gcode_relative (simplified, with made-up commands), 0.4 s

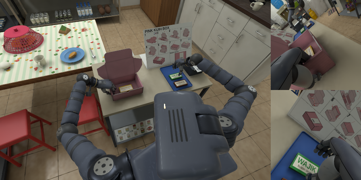R 587 -397 848, 0 -1 -100, 100 0 0, 57, tips 15 11 125, 21 83 125, 4 83 125, -12 83 121, -27 86 109. L 577 115 805, -3 -22 -98, 12 97 -22, 4, tips 14 -38 123, 18 -57 125, 4 -57 124, -11 -56 120, -27 -57 109. Base. Camera 2 169 1596, 56 -22 -80, -34 -94 3

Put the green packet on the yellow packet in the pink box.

T1 G91 G1 X-0.3 Y-0.4 Z-29.7 A0.0 B0.0 C0.0 S57.0
T2 G91 G1 X0.0 Y0.0 Z0.0 A0.0 B0.0 C0.0 S0.0
